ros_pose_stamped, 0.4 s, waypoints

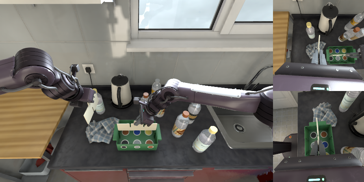R 491 0 957, 0 51 -86, 100 1 0, 3. L 507 214 1118, 50 -5 -87, -10 -100 0, 3. Base. Head 0 44. Camera 139 1 1527, 72 0 -69, 0 -100 0
right_pose: {position: {x: 0.4915, y: 0.0002, z: 0.9567}, orientation: {x: -0.680, y: -0.685, z: -0.186, w: 0.186}}
right_gripper: {position: 0.0035}
left_pose: {position: {x: 0.5075, y: 0.2141, z: 1.1177}, orientation: {x: 0.965, y: -0.049, z: 0.259, w: 0.011}}
left_gripper: {position: 0.0032}
base: {forward: 0.0000, left: 0.0000, turn_left: 0.000}
head: {pan: 0.000, tilt: 0.760}

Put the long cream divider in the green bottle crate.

right_pose: {position: {x: 0.4911, y: -0.0002, z: 0.9198}, orientation: {x: -0.680, y: -0.685, z: -0.186, w: 0.186}}
right_gripper: {position: 0.0000}
left_pose: {position: {x: 0.5076, y: 0.2141, z: 1.1177}, orientation: {x: 0.964, y: -0.049, z: 0.259, w: 0.011}}
left_gripper: {position: 0.0000}
head: {pan: 0.001, tilt: 0.760}
